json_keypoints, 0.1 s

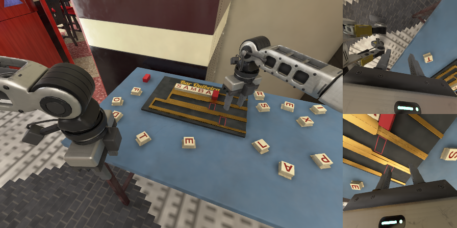R 558 -230 66, 0 0 -100, 35 -94 0, 48. L 298 145 122, 0 -1 -100, 100 -2 0, 48. Base. Head 0 46. Camera 120 1 468, 70 0 -72, 0 -100 0
{"right": {"points": [558.4, -229.8, 186.5, 546.6, -197.8, 66.5, 570.3, -261.7, 66.4]}, "left": {"points": [297.5, 145.6, 242.2, 331.5, 144.2, 122.2, 263.7, 145.5, 122.2]}, "base": [0.0, 0.0, 0.000], "head": [0.000, 0.800]}

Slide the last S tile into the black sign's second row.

{"right": {"points": [559.0, -231.4, 186.1, 547.0, -199.2, 66.2, 570.7, -263.1, 66.0]}, "left": {"points": [298.2, 144.9, 242.0, 331.9, 143.7, 122.0, 264.1, 145.0, 122.0]}, "base": [51.5, -2.5, -0.099], "head": [-0.001, 0.800]}
